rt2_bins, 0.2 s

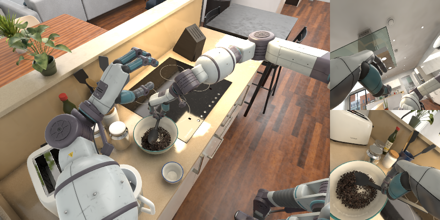R 723 90 112, 1 3 -100, 91 41 2, 0, tips 22 52 151, 30 65 152, 5 69 153. L 617 254 522, -17 -94 -29, -6 31 -95, 47, tips 21 -24 153, 30 -91 154, 6 -91 155. Camera 328 578 861, 39 -54 -75, -81 -59 0

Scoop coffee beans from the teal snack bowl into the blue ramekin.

0 129 125 135 132 129 129 255 128 128 128 128 128 128 128 128 128 128 128 128 128 128 128 154 128 128 128 128 128 128 128 128 128
